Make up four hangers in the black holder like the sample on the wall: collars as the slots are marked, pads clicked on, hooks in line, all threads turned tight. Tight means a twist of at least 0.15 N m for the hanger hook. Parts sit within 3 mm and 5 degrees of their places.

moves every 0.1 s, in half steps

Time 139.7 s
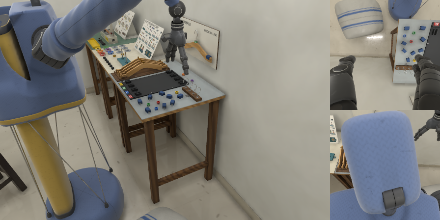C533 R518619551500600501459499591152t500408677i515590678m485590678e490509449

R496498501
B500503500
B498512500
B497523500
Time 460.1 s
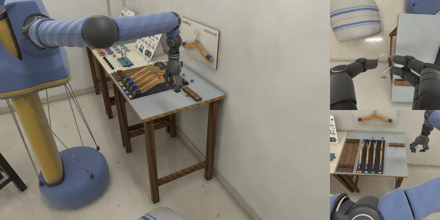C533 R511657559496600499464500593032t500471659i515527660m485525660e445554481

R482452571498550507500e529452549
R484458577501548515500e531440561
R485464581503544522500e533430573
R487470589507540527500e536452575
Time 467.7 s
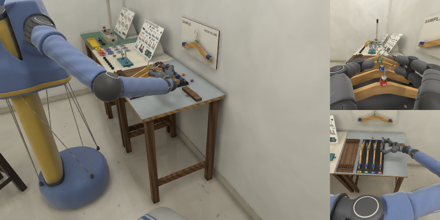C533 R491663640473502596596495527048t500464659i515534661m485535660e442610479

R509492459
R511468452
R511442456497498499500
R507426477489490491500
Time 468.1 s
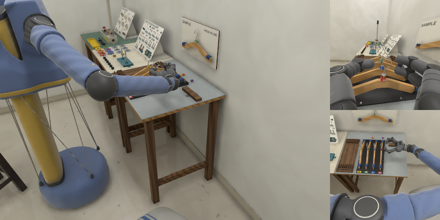C533 R493656630472504596596495528048t500464659i515534661m485534660e438606473

R503426495478482486500e514460504
R501442504473478484500e525462517
R501462502473480484500
R501470504475480481500
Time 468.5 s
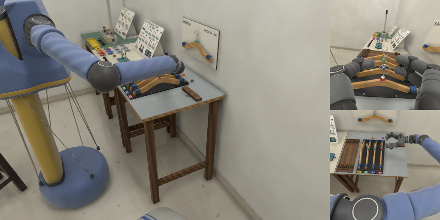C533 R494646630461523589590491542048t500464659i515534661m485535660e442597475

R499474503473478482500
R499474504471478482500
R497476505470478480500
R497476505470476479500
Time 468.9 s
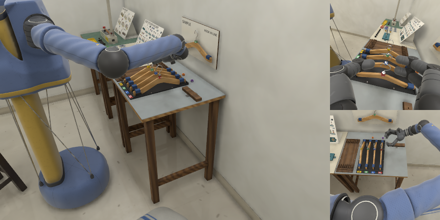C533 R494642630453545576582489557048t500464659i515534661m485535660e450586483

R497476505468474479500
R498476507463474479500e558410586
R498474507462472475500
R498474507462472475500
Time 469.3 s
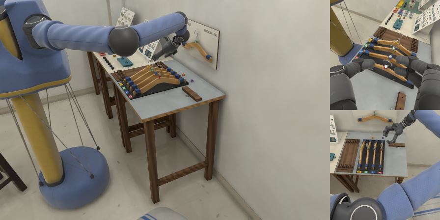C533 R494638631450568554568492573048t500464659i515534661m485535660e461570498

R497478505465474478500
R497484503471478482500e530416585
R497488503477482487500e518418568
hold
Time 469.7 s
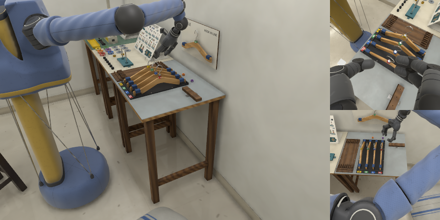C533 R494635631452581534557499582048t500464659i515534661m485535660e467553513

hold
R497498499
hold
Ri500501500m500501501
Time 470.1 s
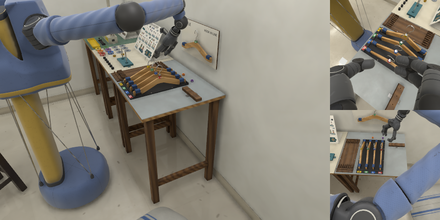C533 R494635631452581533557500582048t500464659i515534661m485535660e467551515

Rt500492508i500508507m500507507
Rt500480516i500526517m500526517
Rt500457517i500538517m500538517
Rt500455509i500540509m500540510
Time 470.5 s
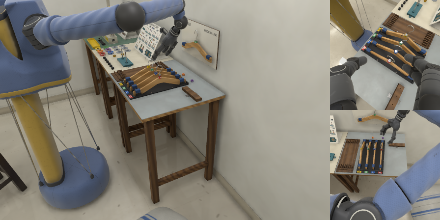C533 R494635631452582533557500582115t500431678i515568679m485568679e467551515

hold
Rt500486498i500512499m500512499
Ri500507499m500507499
Rm500505499
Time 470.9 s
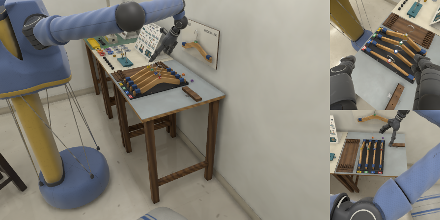C533 R494635631452582533557500582152t500408677i515589678m485589679e467551515

Rt500505500i500495499m500496499
Rt500512500i500488500m500489500
Rt500512500i500489500m500489500
Rt500510500i500489500m500489500
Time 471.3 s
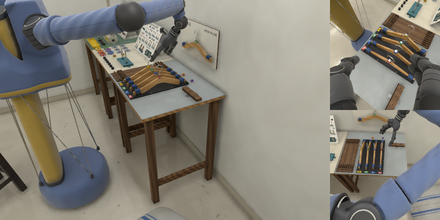C533 R494635631452582533557500582134t500421677i515577678m485578679e467551515

Rt500507500i500489500m500489500
Rt500506500i500489500m500490500
Rt500506500i500489500m500489500
Rt500507500i500489500m500489500
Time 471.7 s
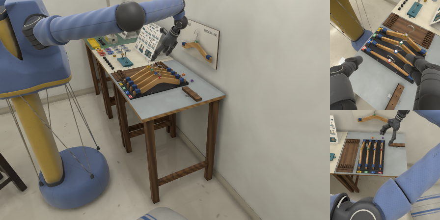C533 R494635631452582533557500582112t500429677i515563678m485564679e467551515

Rt500507500i500489500m500489500
Rt500508500i500489500m500489500
Rt500509500i500488500m500489500
Rt500509500i500488500m500489500
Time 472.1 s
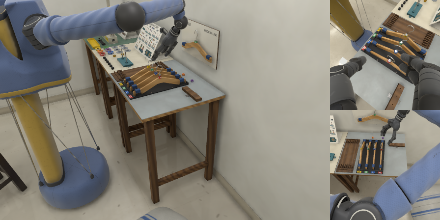C533 R494635631452582533557500582088t500439677i515549678m485550679e467551515

Rt500509500i500488500m500488500
Rt500509500i500488500m500488500
Rt500509500i500495500m500489500
Rt500511500i500495500m500494500
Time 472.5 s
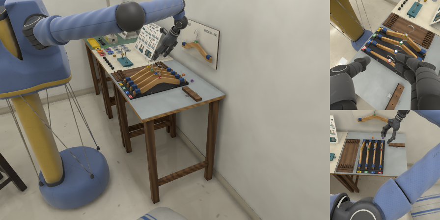C533 R494635631452582533557500582064t500451677i515538678m485537679e467551515

Rt500512499m500497499
Rt500511499
Rt500502499i500496499m500497499
Rt500503500i500499500m500499500
Rt500502500i500498500m500499500
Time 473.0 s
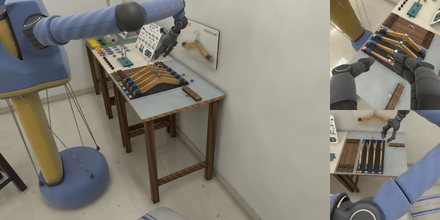C533 R494635631452582533557500582051t500461676i515534678m485534678e467551515

Rt500506499i500497499m500497499
Rt500501500i500499500m500500501
Rt500500501i500502500m500501500
Rt500499501m500502501
R496498501499498498500
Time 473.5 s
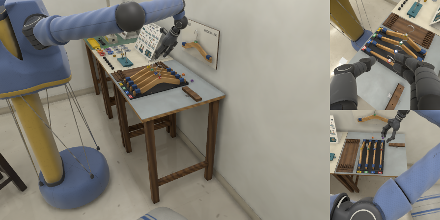C533 R494635631452582533557500582048t500464677i515534678m485534678e467551515

R496498506497486497500m500501500e507466534
R496500508496472495500e511436566
R496500514495458491500e512408597
R494504513494448489500e511412614
